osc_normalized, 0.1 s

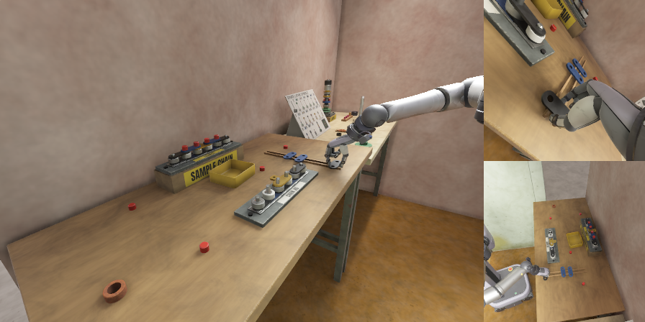R 389 -331 16, 0 0 -100, 97 -26 0, 14, tips 13 20 104, 13 57 105, 6 36 61, -8 34 54. Base. Camera 376 466 340, 41 -83 -38, -91 -42 -6

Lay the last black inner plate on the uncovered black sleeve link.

[0.001, 0.000, 0.008, 0.000, 0.000, 0.000, 1.00, 0.000, 0.000, 0.000, 0.000, 0.000, 0.000, 0.000, 0.000, -0.008, 0.000, 0.000, -0.008, 0.000, 0.000, 0.000]
